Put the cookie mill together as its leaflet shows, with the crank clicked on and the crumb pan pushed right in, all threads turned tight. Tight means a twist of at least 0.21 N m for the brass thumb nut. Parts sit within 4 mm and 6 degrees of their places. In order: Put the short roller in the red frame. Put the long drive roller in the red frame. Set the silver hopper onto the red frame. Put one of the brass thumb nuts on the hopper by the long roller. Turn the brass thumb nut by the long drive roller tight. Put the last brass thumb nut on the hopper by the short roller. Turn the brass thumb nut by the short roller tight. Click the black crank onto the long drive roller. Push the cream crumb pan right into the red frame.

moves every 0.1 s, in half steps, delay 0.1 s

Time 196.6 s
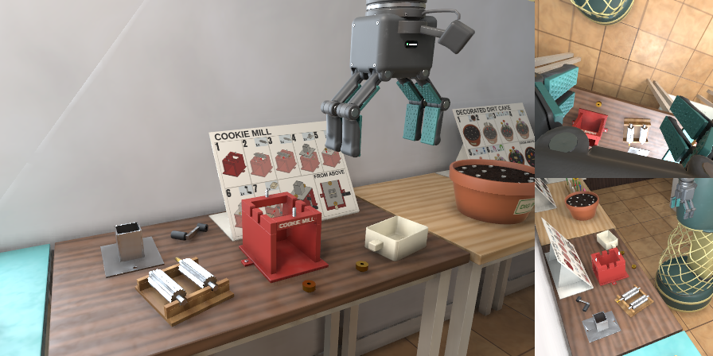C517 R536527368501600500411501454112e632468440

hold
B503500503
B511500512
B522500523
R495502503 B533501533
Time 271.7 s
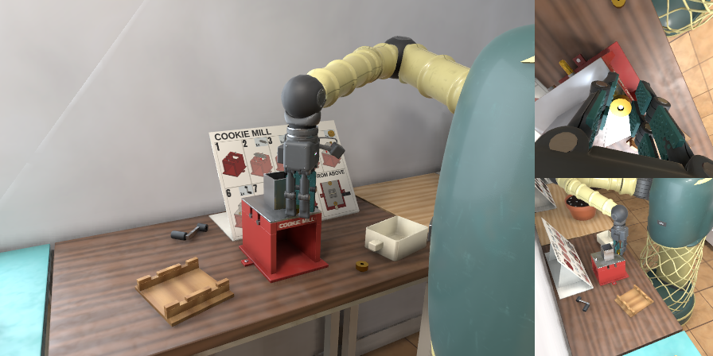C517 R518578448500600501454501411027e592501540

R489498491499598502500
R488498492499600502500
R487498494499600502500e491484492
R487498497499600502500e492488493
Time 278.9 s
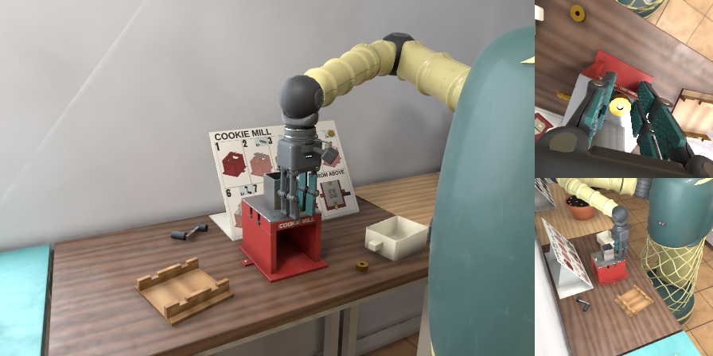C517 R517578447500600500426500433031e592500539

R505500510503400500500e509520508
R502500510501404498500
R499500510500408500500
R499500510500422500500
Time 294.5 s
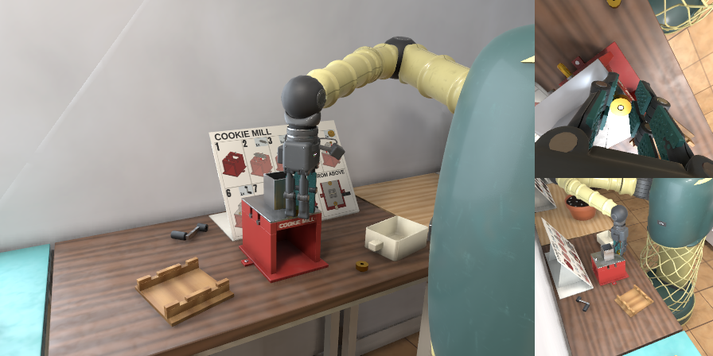C517 R518578447500600500449500414026e593501540

R497500495500538500500e493496496
R498500496500522500500
hold
hold
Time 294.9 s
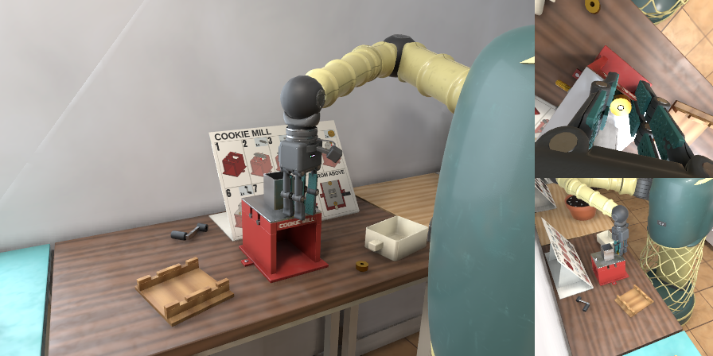C517 R518578447500600500434500425026e592501540

R497500497500524500500
R494500495500546500500
R494500495500546500500e491496498
R495500496500536500500
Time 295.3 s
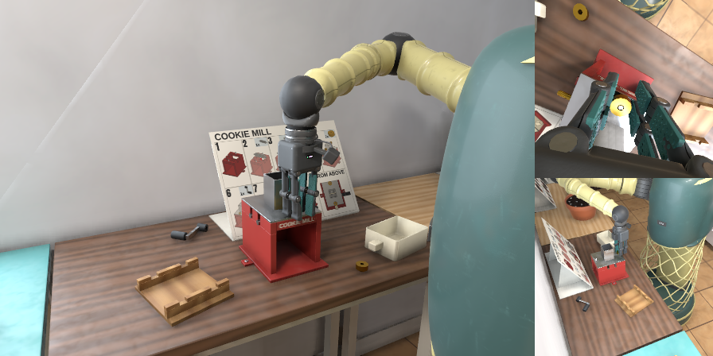C517 R517578446500600501417500444026e591499539

R497500497500520500500
hold
hold
R495498496500524500500
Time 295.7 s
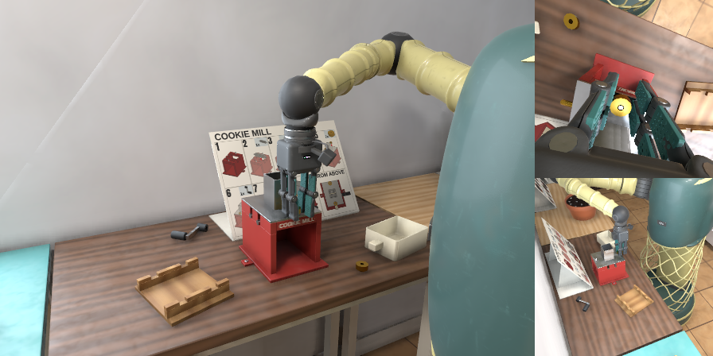C517 R517578446500600501413500452026e590499539

R493498496500546500500
R493498496500546500500
R494498498500538500500
R497498497500522500500
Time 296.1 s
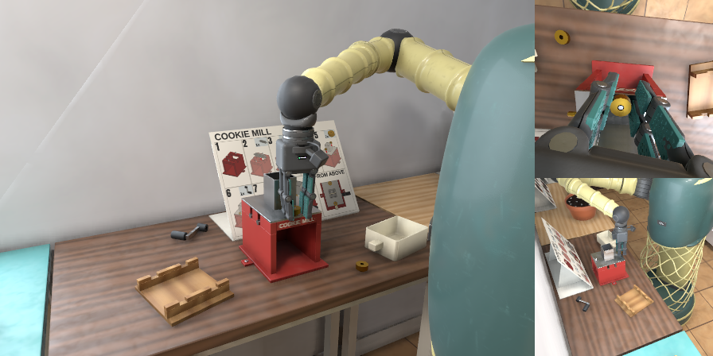C517 R516578446500600501402500478026e589497538

hold
R498498499499504502500
hold
R497498497500506500500
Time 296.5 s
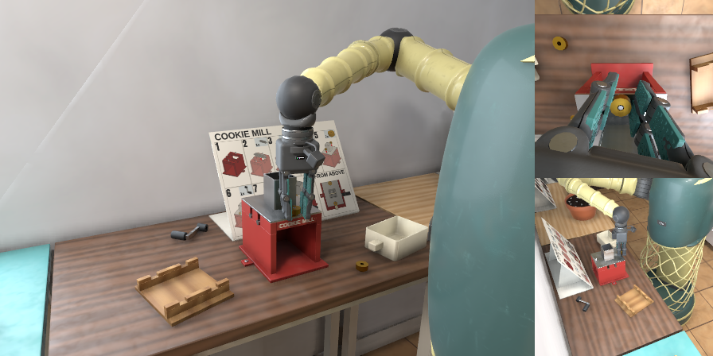C517 R516578446500600500401500484026e589497538

R494498498500526500500e497502500
R493498499499546502500
R493498499499548502500
R493500499500540500500
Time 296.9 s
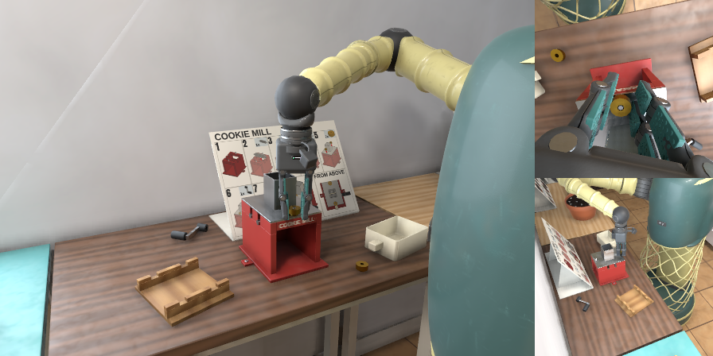C517 R515578446500600500400500505027e589497538

R496500499502524501500
hold
hold
R498498499500500500510
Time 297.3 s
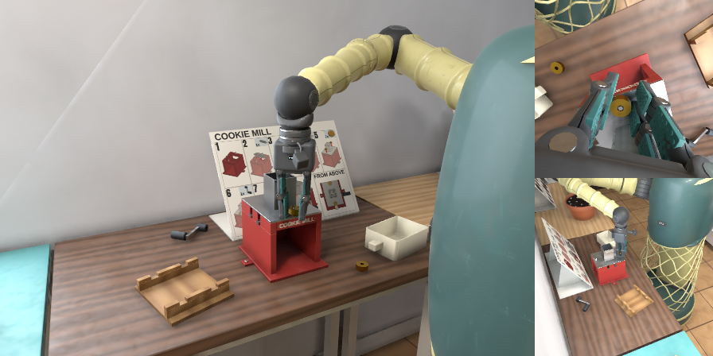C517 R514578446500600501402500519027e588495537

R498498499500500500506
R500500500
hold
hold
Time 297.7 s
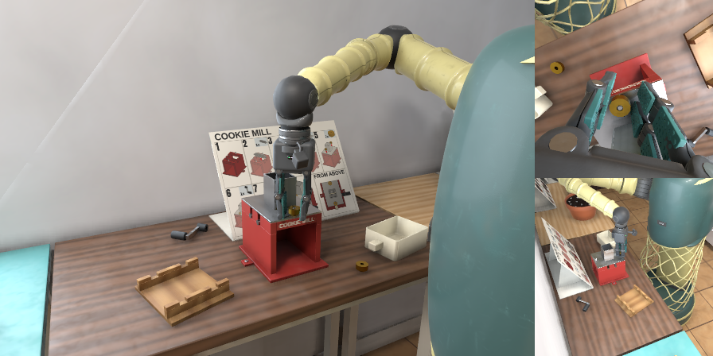C517 R514578446500600501402500519033e588495537

hold
R500482500
R500464500
R501448498
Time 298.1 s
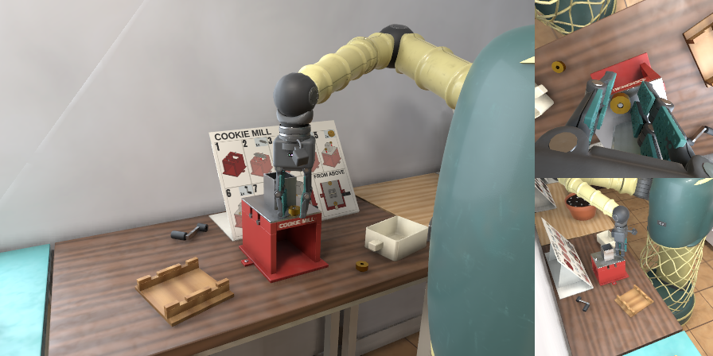C517 R514575446500600501402500519033e589494537

R500438497e514478496
R498432499
R500434500
R501444498
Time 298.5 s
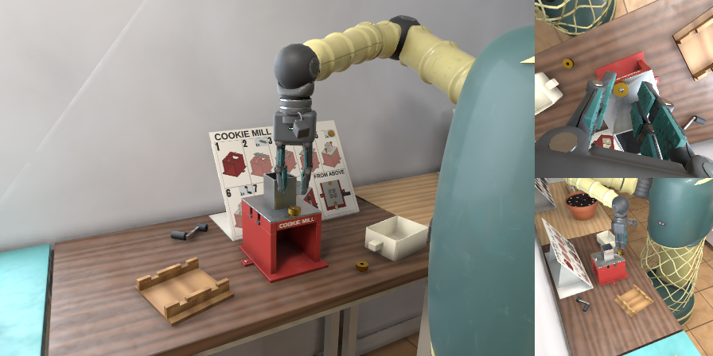C517 R514561446500600501402500519033e592489536

R500458497
R498478499
hold
hold
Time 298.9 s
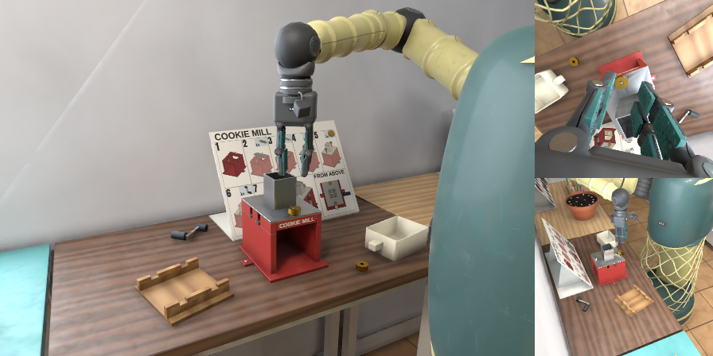C517 R514554446500600501402500519033e594484535

hold
R500500500
B497500495
B488500481
B476501464
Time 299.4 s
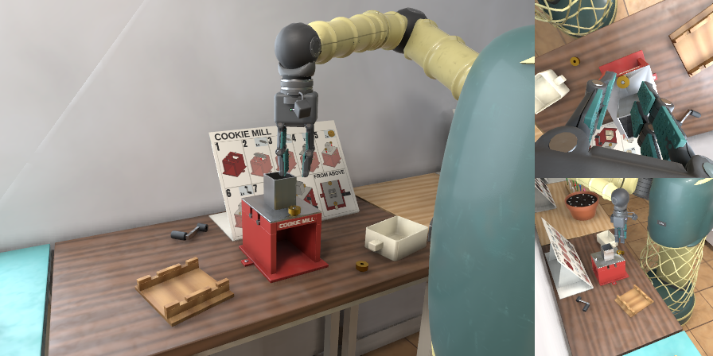C517 R516554447501600501402501521033e596484535

R508496497 B467501451
B462502444
B462502443
B466502450
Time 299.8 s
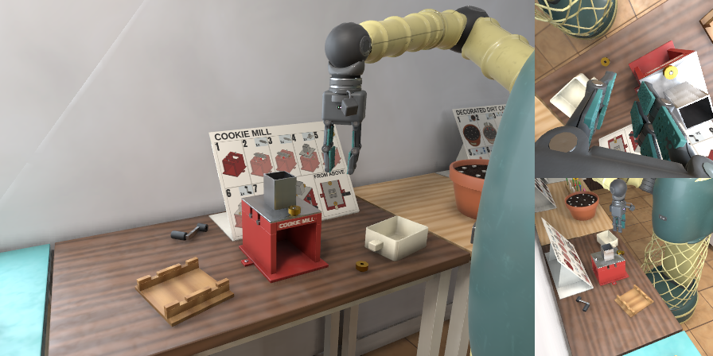C517 R546554450500600500407500537033e642485523

B475501463
B486500482
hold
hold
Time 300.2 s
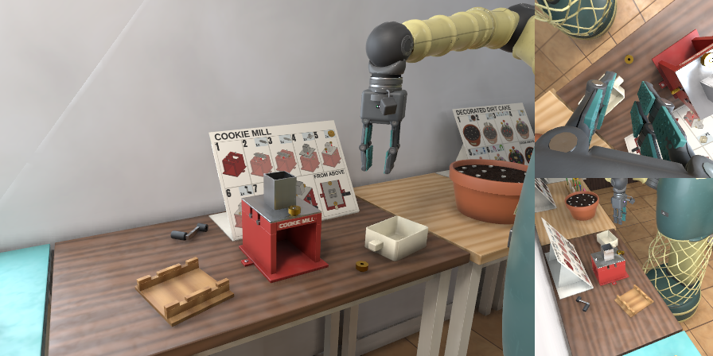C517 R558554450500600501410500544033e658485516

R498500499
hold
hold
hold
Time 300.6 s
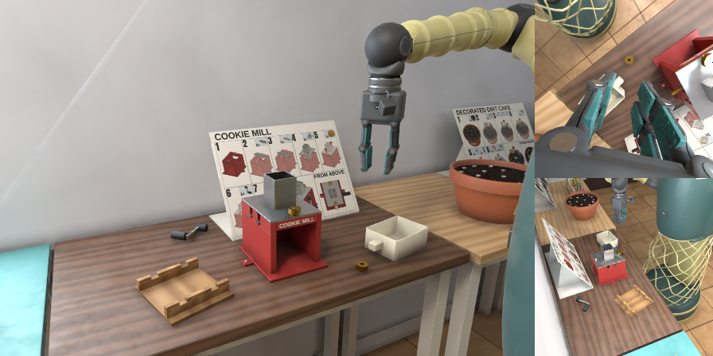C517 R558554450500600501410500544033e658484516

hold
hold
R495522496500502500513
R491548492500504500500
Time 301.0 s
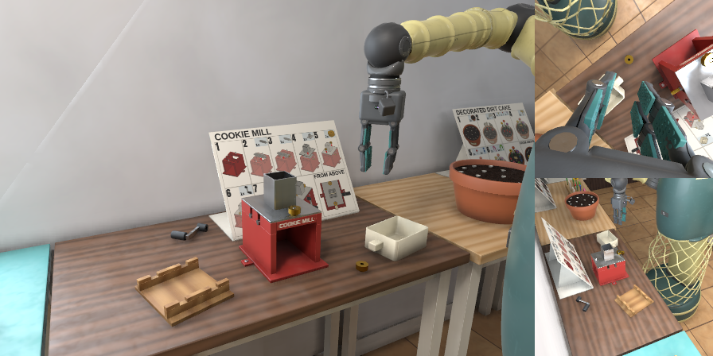C517 R558555450500600501410500544033e658484516

R485574487500506500500
R482594484500508500500
R480606483500510500500e446548516
R482608484499510502500
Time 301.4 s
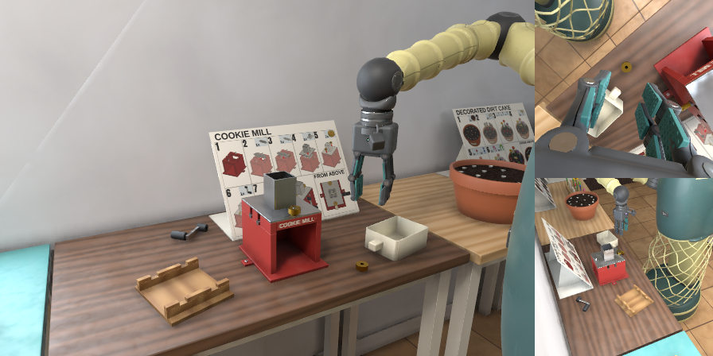C517 R555573447501600501413501549046e650489518

R485608487499508502500
R486598488500508503500
R491576492502506501500
R495552496500504500500
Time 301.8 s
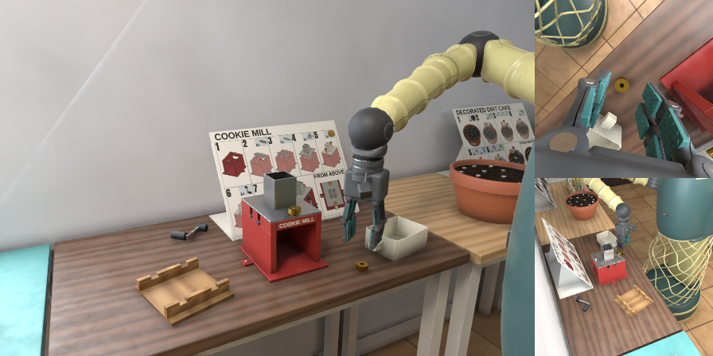C517 R552595444501600500416500554046e639500520

R498526499e493522505
R501508498
hold
hold
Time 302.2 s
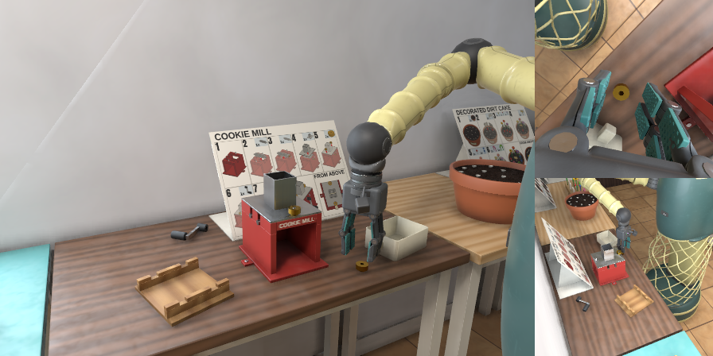C517 R551600444501600500417501555046e636504521

R498514499500504500500
R497530497500506500500
R498538499500504500500
R498538499
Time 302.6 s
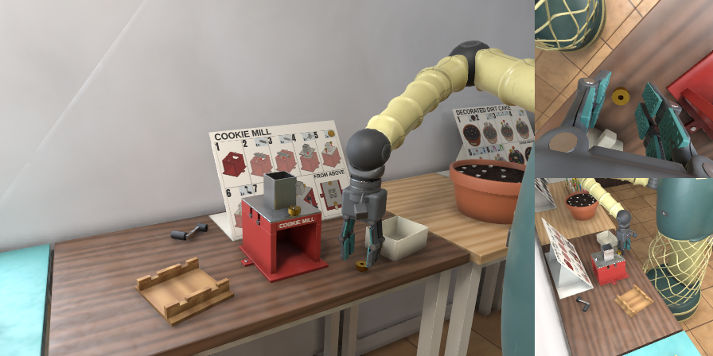C517 R551605444501600500418501557046e635506521

R500530500
R501522498
hold
R498502499
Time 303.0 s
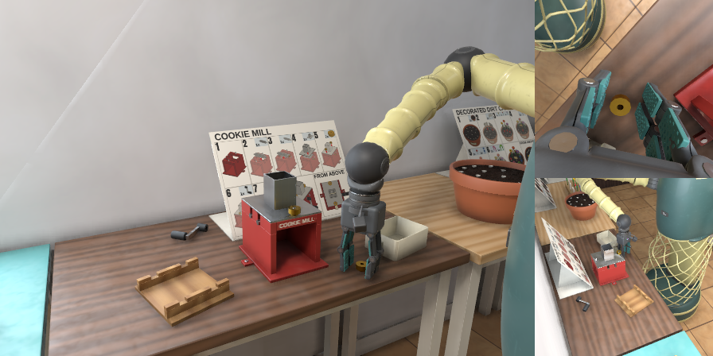C517 R551611444501600500418501558046e633510521

hold
R500500500500502500490
hold
hold
hold
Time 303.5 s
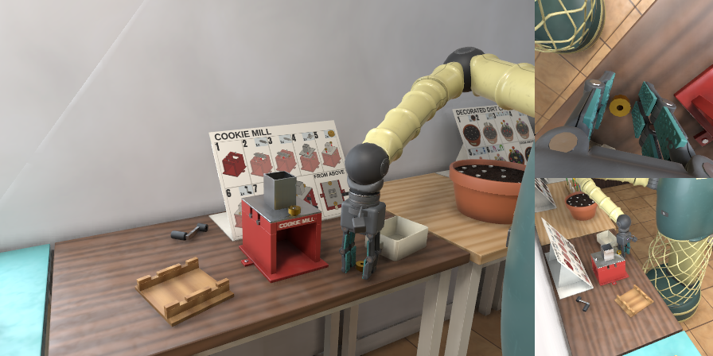C517 R551611444501600500419500558036e632510521

R498500499500500500464
hold
R501500498
hold
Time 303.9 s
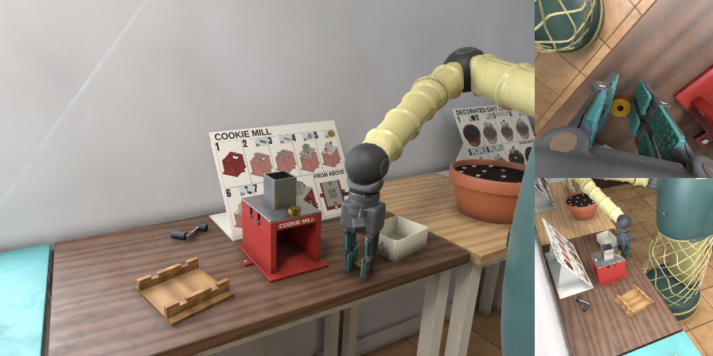C517 R551611444501600500419500558026e632510521

R500500500
hold
hold
R499478502
R496452505500504500500e517478499
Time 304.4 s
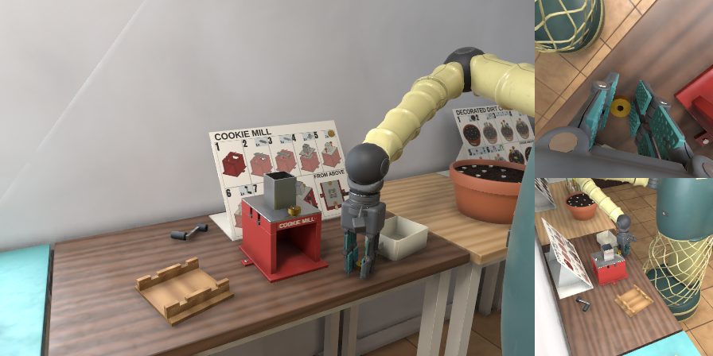C517 R551611444501600500419501558026e632510522

R491424513500510500500e525464495
R484402521500516500500e531448492
R478390526500518500500e529442488
R472388532500518500500e523444486
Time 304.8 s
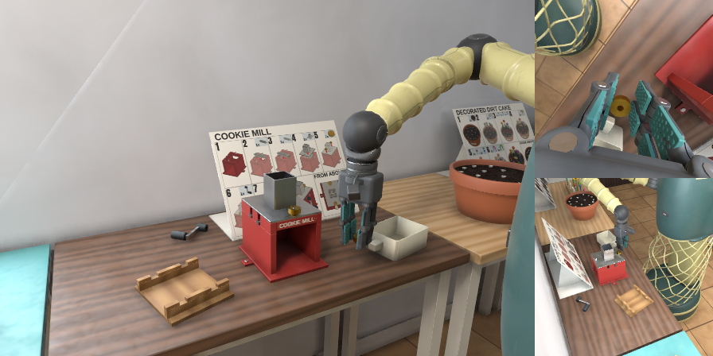C517 R548589448500600500426500567026e640498520

R461392538501518498500e515448486
R452396543500518500500e503454484
R444406546500518500500e492460485
R433412553500518500500e479464484
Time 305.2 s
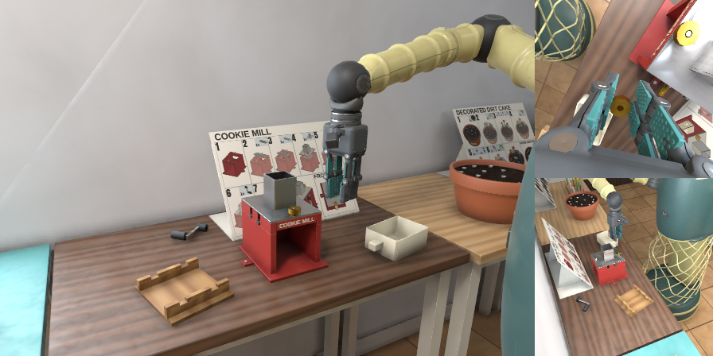C517 R539568456500600500434500575026e642490518

R423430558501518498500e465474485
R413446562503518500500
R404466564502518501500
R399486561502518501500
